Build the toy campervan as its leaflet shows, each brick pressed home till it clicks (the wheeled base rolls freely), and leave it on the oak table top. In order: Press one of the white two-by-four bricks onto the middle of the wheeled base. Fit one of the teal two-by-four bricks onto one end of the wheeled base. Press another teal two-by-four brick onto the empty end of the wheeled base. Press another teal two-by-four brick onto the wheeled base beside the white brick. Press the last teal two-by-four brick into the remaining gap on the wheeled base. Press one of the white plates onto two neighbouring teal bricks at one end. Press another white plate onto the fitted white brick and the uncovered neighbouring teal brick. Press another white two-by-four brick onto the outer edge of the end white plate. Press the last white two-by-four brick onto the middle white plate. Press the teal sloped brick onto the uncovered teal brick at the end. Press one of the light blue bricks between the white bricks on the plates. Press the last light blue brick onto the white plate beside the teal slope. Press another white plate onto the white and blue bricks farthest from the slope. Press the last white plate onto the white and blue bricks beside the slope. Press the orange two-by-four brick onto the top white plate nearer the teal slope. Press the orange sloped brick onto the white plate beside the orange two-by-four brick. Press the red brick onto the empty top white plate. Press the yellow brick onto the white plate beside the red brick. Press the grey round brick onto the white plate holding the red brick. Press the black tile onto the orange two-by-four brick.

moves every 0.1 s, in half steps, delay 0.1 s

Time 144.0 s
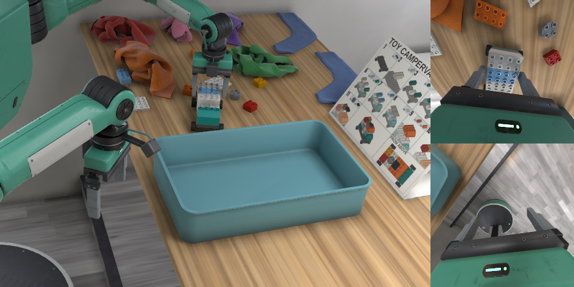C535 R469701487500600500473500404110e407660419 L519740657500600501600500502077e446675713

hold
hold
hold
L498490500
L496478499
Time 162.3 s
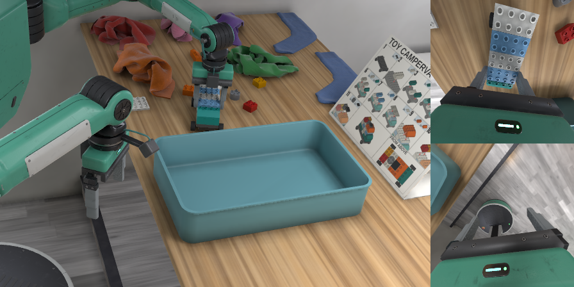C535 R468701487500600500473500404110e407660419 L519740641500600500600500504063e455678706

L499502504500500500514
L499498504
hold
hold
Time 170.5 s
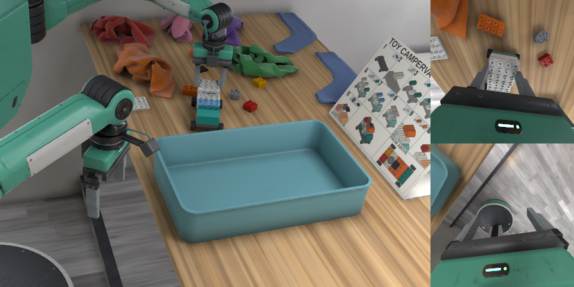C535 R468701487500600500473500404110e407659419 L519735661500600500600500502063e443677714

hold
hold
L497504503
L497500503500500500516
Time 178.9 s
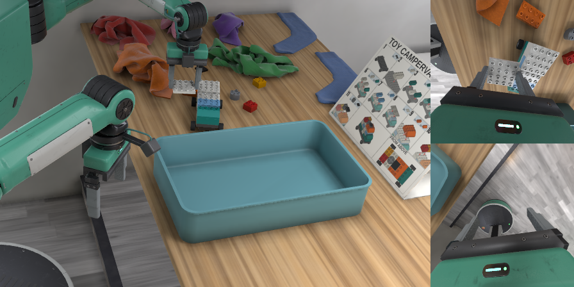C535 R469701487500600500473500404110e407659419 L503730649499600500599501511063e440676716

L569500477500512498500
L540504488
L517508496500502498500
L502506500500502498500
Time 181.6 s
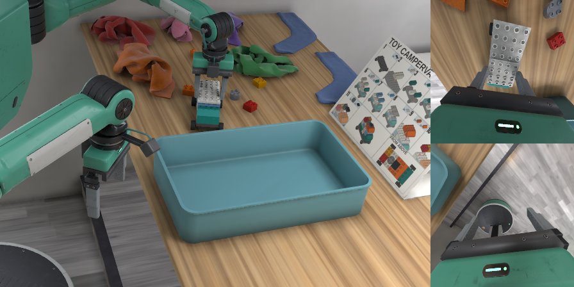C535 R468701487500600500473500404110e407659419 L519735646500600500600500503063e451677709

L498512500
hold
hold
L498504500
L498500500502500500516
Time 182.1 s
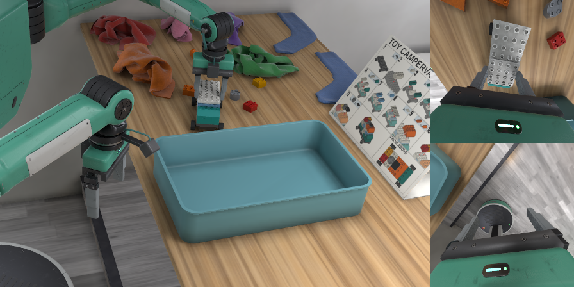C535 R468701487500600500473500404110e407659419 L519735646500600500600500503063e451677709

L498498500
hold
hold
L496494499500500500500
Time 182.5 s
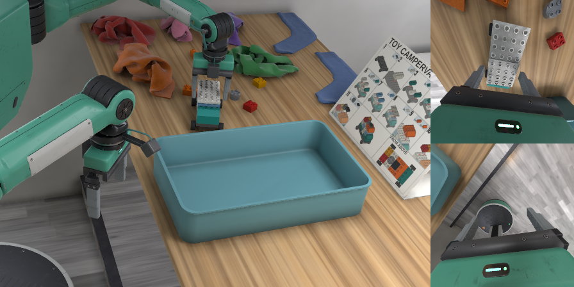C535 R469701487500600500473500404110e407659419 L519735646500600500600500503079e451677709

L498478499
L500462498
L500468498
L498486499
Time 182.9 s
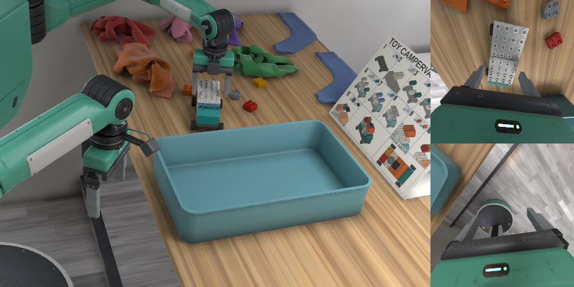C535 R469701487500600500473500404110e407659419 L519730646500600500600500503079e451676709

hold
L498498500500500500460
hold
L498498499
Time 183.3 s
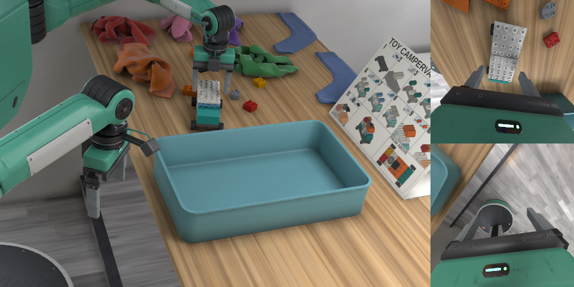C535 R469701487500600500473500404110e407659419 L519730646500600500600500503064e451676709

hold
L498500499
L498506500e501494498
L498516500
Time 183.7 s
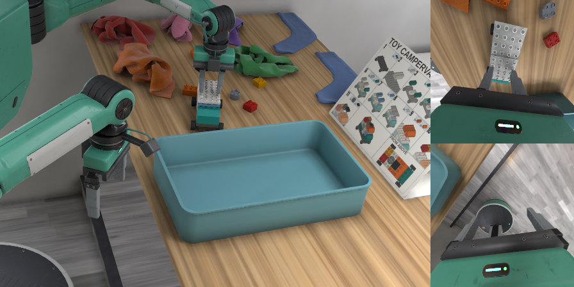C535 R469701487500600500473500404110e407659419 L519730646500600500600500503039e452676709

L498526499500500498500
L498532499
L498538500501500496500
L497546503
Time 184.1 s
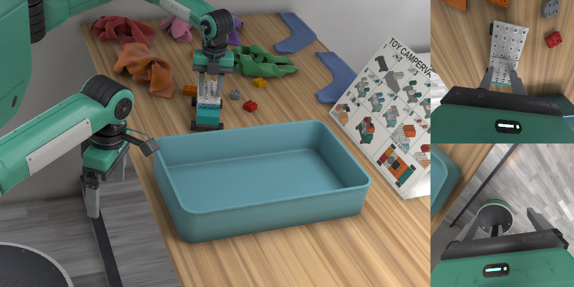C535 R468701487501600500473500404110e407659419 L519732646501600500600499503039e451676709

L497546505
hold
L498546507499500506500
L498544507500500510500
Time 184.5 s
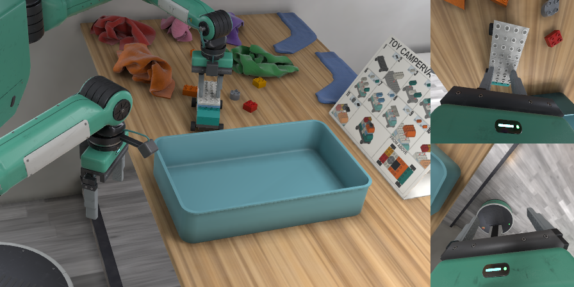C535 R468701487501600500473500404110e407659419 L519733645503600500600497503038e452676709

L498544507500500510500
hold
hold
hold
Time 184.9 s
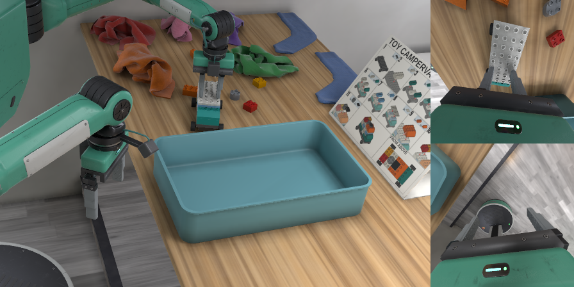C535 R468701487501600500473500404110e407659419 L519733645500600500600500503038e452676708

hold
hold
hold
L498542507
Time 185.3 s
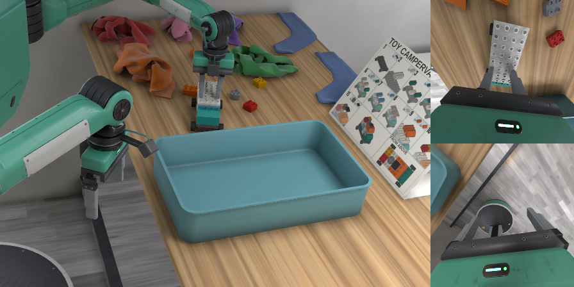C535 R468701487501600500473500404110e407659419 L519733645500600500600500503038e452676708

L498534507
L498524507
L498504509
L497486511501500504540
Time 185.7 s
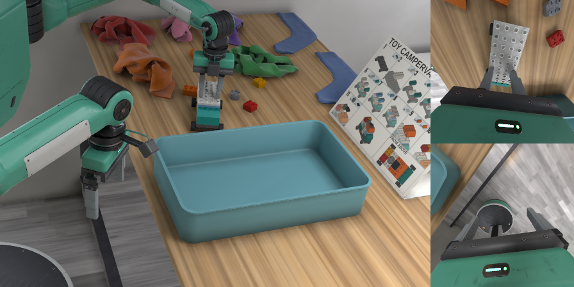C535 R468701487501600500473500404110e407659419 L519733645500600500600500503038e452676708

L493482520500502502540
L484482535500506502531
L474490564500508500500
L468496590500512498500
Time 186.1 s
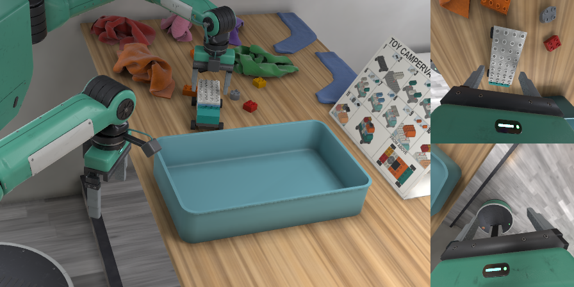C535 R469701487500600500473500404110e407659419 L519731650498600500600502501080e450676710

L464500607500514498500
L465500609500514498500
L468508598500512498500
L474518580500512498500
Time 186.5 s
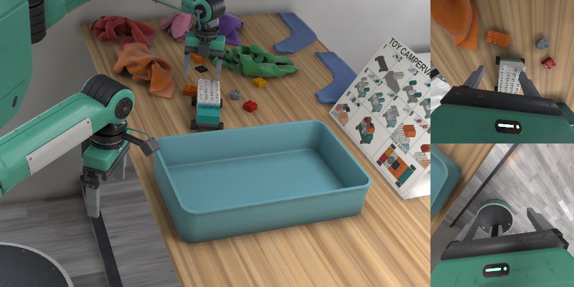C535 R468701487500600500473500404110e407659419 L511731673500600500600500491080e429677721

L482536552
L488552528
L494558510
L497554503
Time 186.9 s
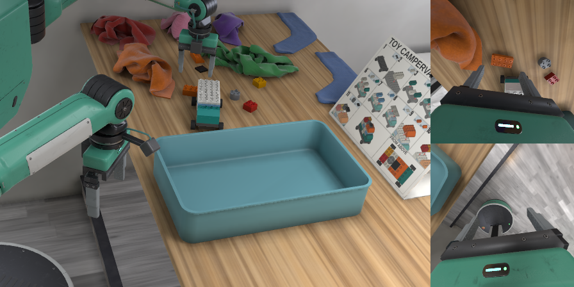C535 R468701487500600500473500404110e407659419 L508738683500600500599500486080e424677722

L498536499502502500500
L498518499
L498504499500500500500
L498500499
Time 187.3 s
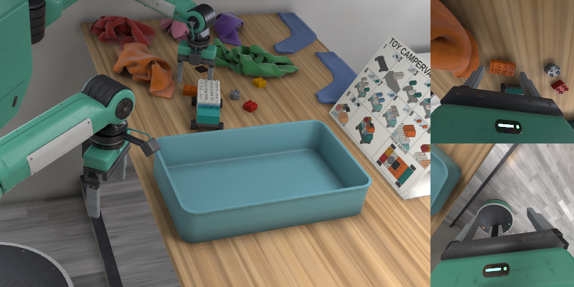C535 R469701487500600500473500404110e407659419 L508746683500600501599500485080e425677722

hold
hold
L500506498
L500514498500498500500
L498522499
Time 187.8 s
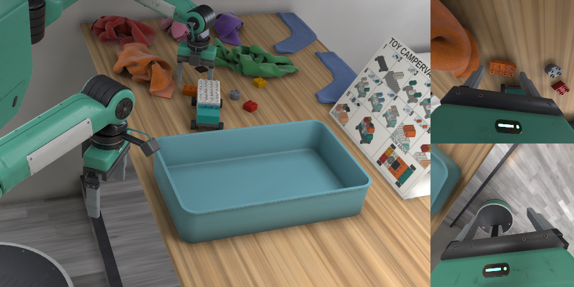C535 R469701487500600500473500404110e407659419 L508747683500600500599500486080e425677722

L498526499500498500500
L498524499
L498518499
L498508499
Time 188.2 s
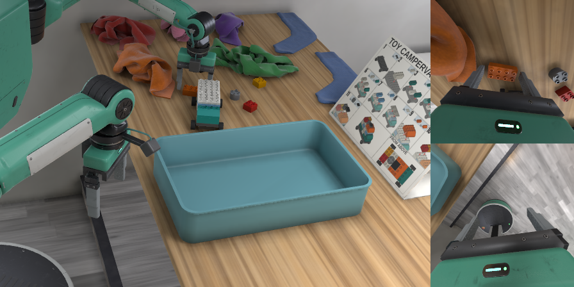C535 R469701487500600500473500404110e407659419 L508752683499600500599501487080e426678722

hold
hold
L498498499500500498460
L498498499500500498460
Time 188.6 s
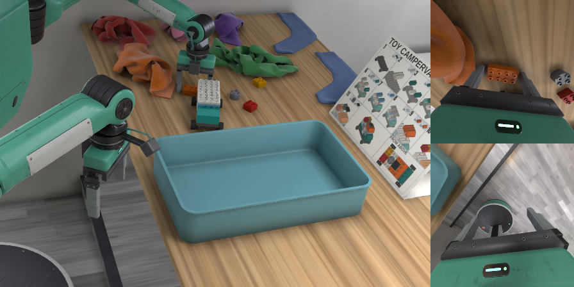C535 R469701487500600500473500404110e407659419 L508754683500600500599500487080e426678722

L498498499500500500460
L500496498500500500490
L500496498500500500490
L498498499500500500490
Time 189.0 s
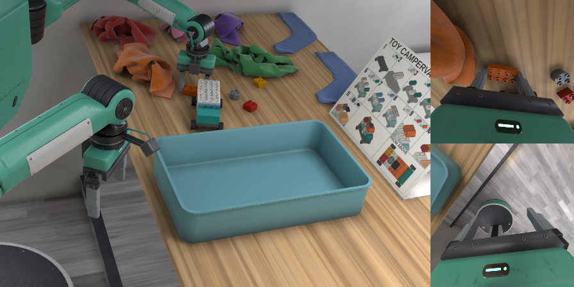C535 R469701487500600500473500404110e407659419 L508754683500600500599500487063e426678722

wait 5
L498488500
L498476500
L498448499
L499424496
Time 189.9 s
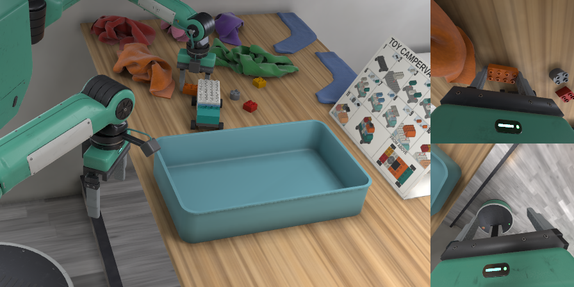C535 R469701487500600500473500404110e407659419 L508752683500600500599500487063e426678722

L500406492
L504408481502498500500
L513430454502494500500
L523458424500490502500
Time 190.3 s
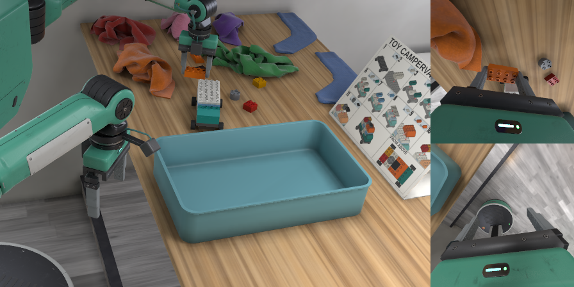C535 R468701487500600500473500404110e407659419 L509733680501600500599499488063e427677721

Re502504501 L531480400500488502500e581494468
L536492386500486500500
L534496393500488498500
L523500410500490500500
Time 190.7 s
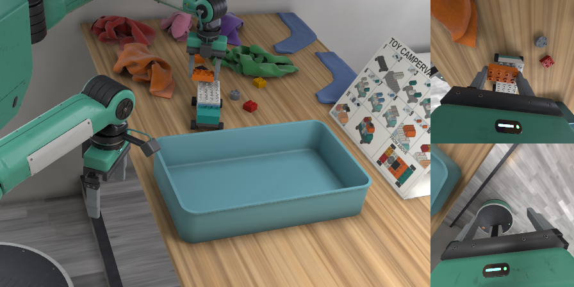C535 R469701487500600500473500404110e407659419 L516729659500600500600500498063e444676714

L515500443500492500500
L507500469
L502500489
hold
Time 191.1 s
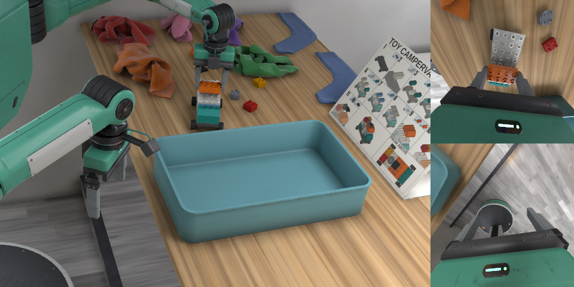C535 R469701487500600500473500404110e407659419 L519730649499600501600501502063e450676710

hold
hold
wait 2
L497500505498500499500
L498502511
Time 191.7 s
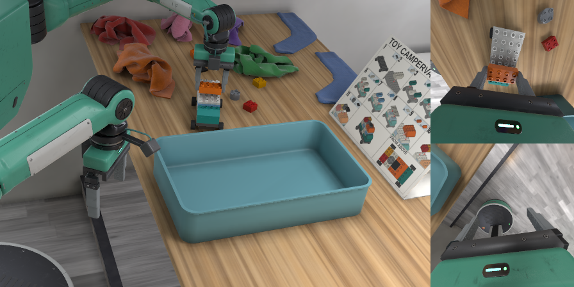C535 R469701487500600500473500404110e407659419 L519730649500600500600500502063e450676710

L498506509
L499508502
L500508500500498500500
L498504499
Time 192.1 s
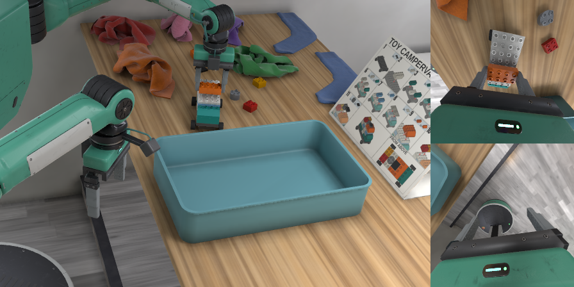C535 R469701487500600500473500404110e407659419 L520732650500600499600500502063e449676711

L496502499
L494500499
L494500499
L494502499
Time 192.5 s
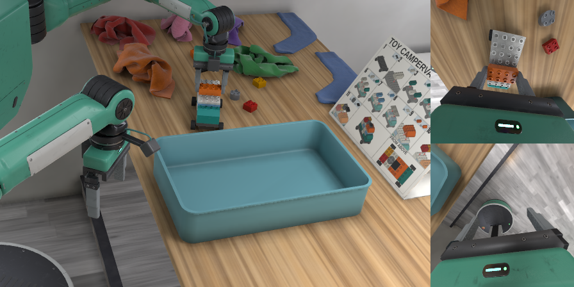C535 R468701487500600500473500404110e407659419 L519732650500600499600500503063e448676711

L496510499
L498518499
L498524500
L498530500
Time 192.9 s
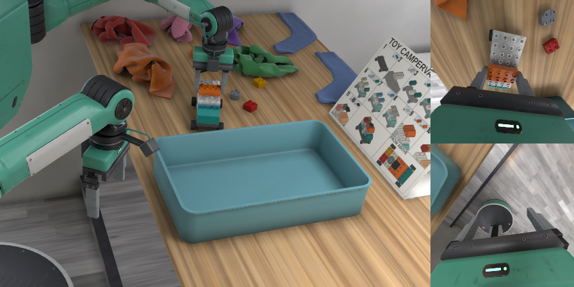C535 R468701487501600500473500404110e407659419 L519733650501600499600499503063e449677711

L499528502
hold
hold
hold
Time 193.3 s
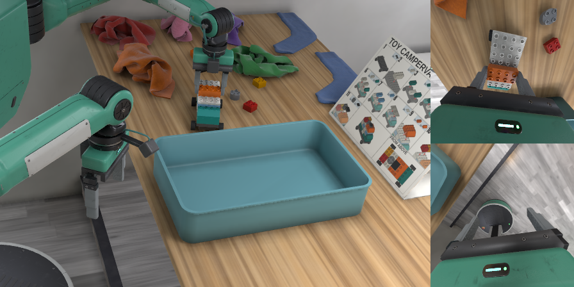C535 R468701487501600500473500404110e407659419 L519733650501600499600499503063e449677711

hold
L497512503
L497502503500500500514
L497498503
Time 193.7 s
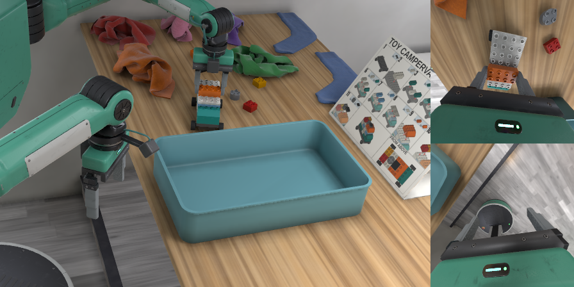C535 R468701487500600500473500404110e407659419 L519733650500600499600500503063e449677711

hold
hold
L498496499
hold
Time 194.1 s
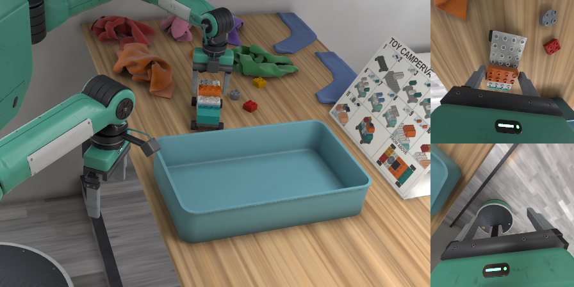C535 R469701487500600500473500404110e407659419 L519733650500600499600500503077e448677711

hold
hold
L498494499
L498488499
L498478499
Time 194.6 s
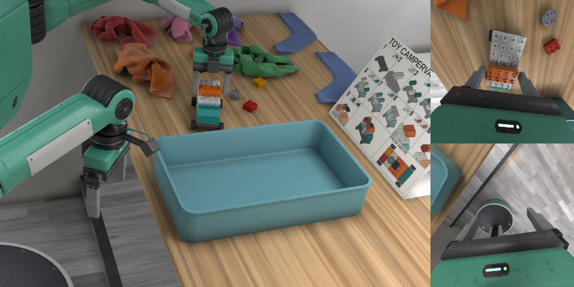C535 R469701487500600500473500404110e407659419 L519733650500600499600500503077e448677711

L498468499
L498466500
L497472505500498500503
L495484520500488500500
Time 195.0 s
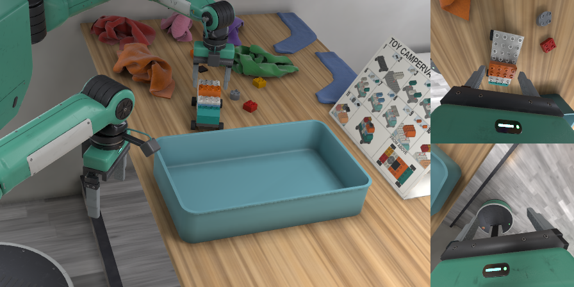C535 R469701487500600500473500404110e407659419 L519728650501600499600499503077e448676711

L493492541500474500500
L491496574500456500500
L489498599500442500500
L485500615500432502500
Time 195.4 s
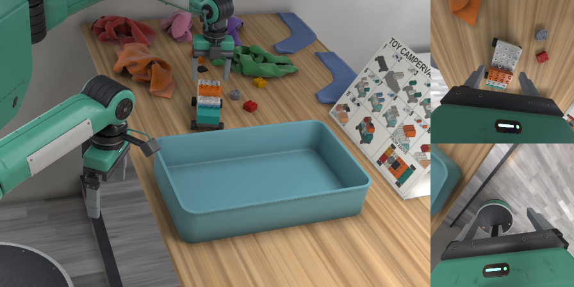C535 R469701487500600500473500404110e407659419 L518726659501600499598500521080e443676714

L484502621500428502500
L485508623502426501500
L487516623502426500500
L487528625502426500500
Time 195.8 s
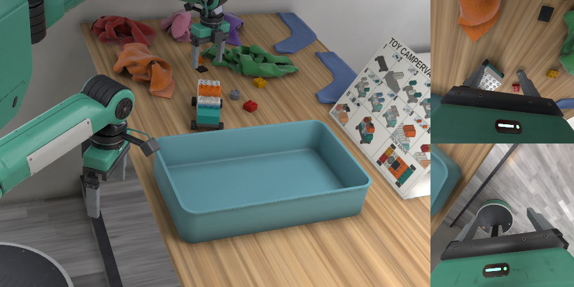C535 R468701487500600500473500404110e407659419 L515727687500600499570500571080e427677721

L485538625500426500500
L485546623500426502500
L485550623502426501500
L486548621502428500500
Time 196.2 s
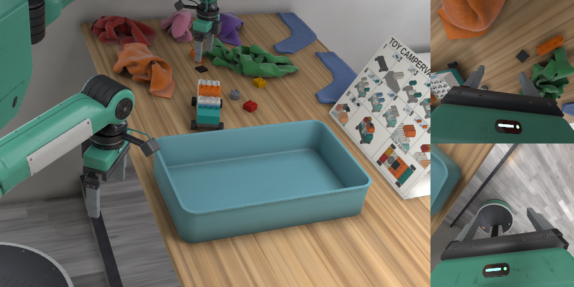C535 R468701487500600500473500404110e407659419 L512736714500600499524501597080e420677724

Re502500500 L486544619502430500500e492508502
L486534604500438500500
L491522582500450500500
L492512553502468500500
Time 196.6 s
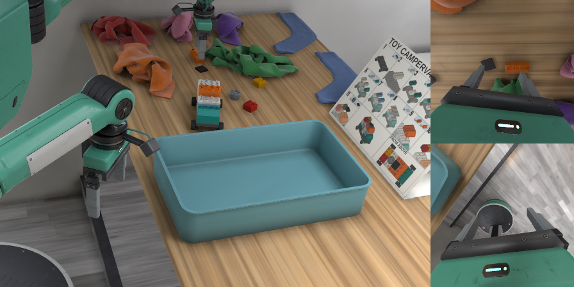C535 R469701488500600500473500404110e407659419 L509745737500600499476501597080e419678724

L496504526502484500500
L498498509502494500500
hold
hold
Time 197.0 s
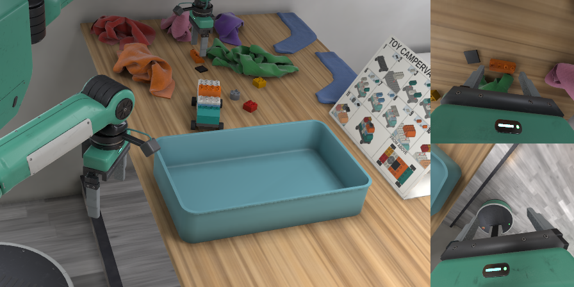C535 R469701487500600500473500404110e407659419 L509746743499600500464500593080e419678724

hold
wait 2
L499496496
hold
hold
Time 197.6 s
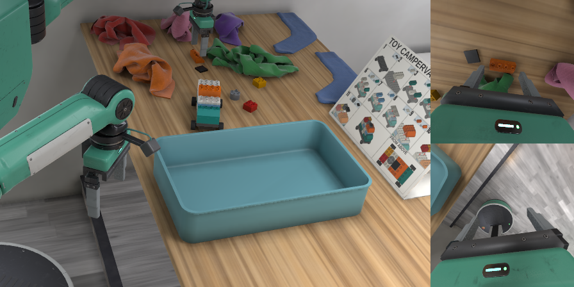C535 R469701487500600500473500404110e407659419 L509746743500600500465500594080e419678724

hold
L498506499
L495516497
L495524497
L495528497
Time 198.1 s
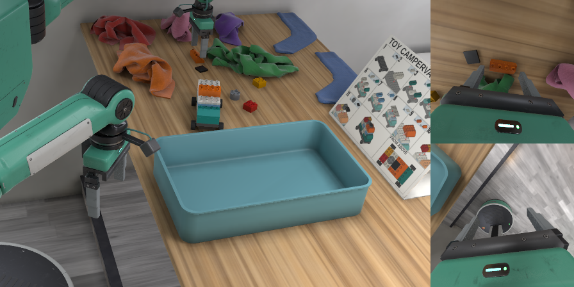C535 R469701487500600500473500404110e407659419 L509748742500600500465500594080e419678724

L498524499
L498518499
hold
hold
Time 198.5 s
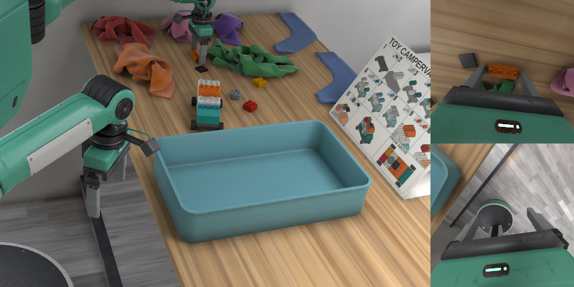C535 R469701487500600500473500404110e407659419 L509754742500600500465500594080e420678723

hold
L498498499500500500460
L498498499500500500460
L498498499500500500460
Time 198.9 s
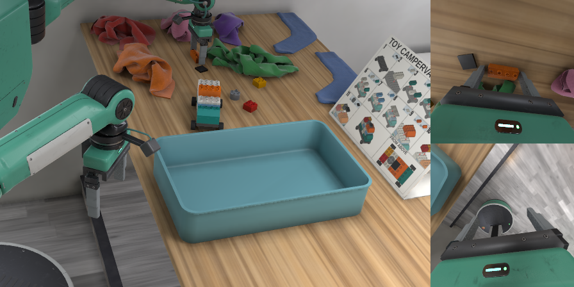C535 R469701487500600500473500404110e407659419 L509754742500600500465500594069e420678723

L498498499500500500490
L498498499500500500490
L498498499500500500490
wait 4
L498488499
L498476499
L498448492500504498500
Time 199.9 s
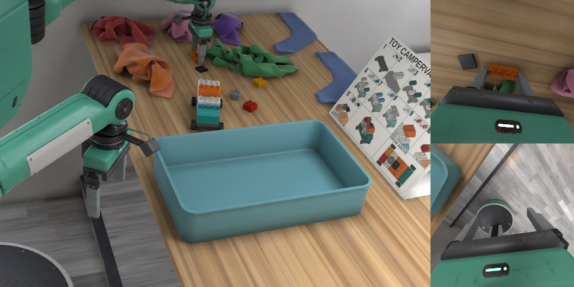C535 R469701487500600500473500404110e407659419 L509753742499600500465500594063e420678723

L501420479500510498500
L503402452500526500500
L506398422500542500500
L507412393500556500500
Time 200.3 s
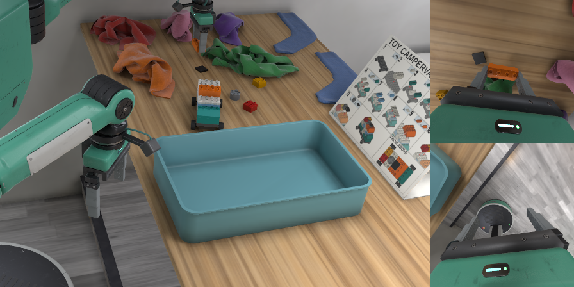C535 R468701487500600500473500404110e407659419 L509739738500600500473500596063e418677724

L509432376500566500500
L512460370500570502500
L513482367500572502500
L511496366498572500500
